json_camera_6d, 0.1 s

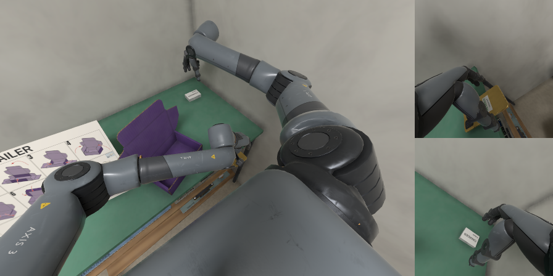R -73 -321 754, 1 58 81, -57 -66 49, 87, tips 17 -5 124, 28 98 125, 6 99 124, -13 40 66. L 130 63 653, -2 57 82, -77 51 -37, 96, tips 17 10 123, 29 -103 125, 6 -103 125, -13 -40 67. Base. Head -35 55. Camera 635, 0 -57 -82
{"right": {"position": [-0.073, -0.321, 0.754], "rotation": [-0.818, 0.473, -0.327, -0.574, -0.659, 0.485], "gripper": 0.087, "thumb": [0.017, -0.005, 0.124], "index": [0.028, 0.098, 0.125], "middle": [0.006, 0.099, 0.124], "ring": [-0.013, 0.040, 0.066]}, "left": {"position": [0.130, 0.063, 0.653], "rotation": [0.632, 0.643, -0.432, -0.775, 0.513, -0.369], "gripper": 0.096, "thumb": [0.017, 0.010, 0.123], "index": [0.029, -0.103, 0.125], "middle": [0.006, -0.103, 0.125], "ring": [-0.013, -0.040, 0.067]}, "base": [0.000, 0.000, 0.000], "head": [-0.609, 0.961]}

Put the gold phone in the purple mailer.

{"right": {"position": [-0.073, -0.321, 0.754], "rotation": [-0.819, 0.472, -0.327, -0.574, -0.660, 0.485], "gripper": 0.087, "thumb": [0.017, -0.005, 0.124], "index": [0.028, 0.098, 0.125], "middle": [0.006, 0.099, 0.124], "ring": [-0.013, 0.040, 0.066]}, "left": {"position": [0.130, 0.064, 0.655], "rotation": [0.632, 0.644, -0.432, -0.775, 0.513, -0.369], "gripper": 0.095, "thumb": [0.017, 0.008, 0.124], "index": [0.029, -0.104, 0.125], "middle": [0.006, -0.103, 0.125], "ring": [-0.013, -0.040, 0.067]}, "base": [0.000, 0.000, 0.000], "head": [-0.609, 0.960]}
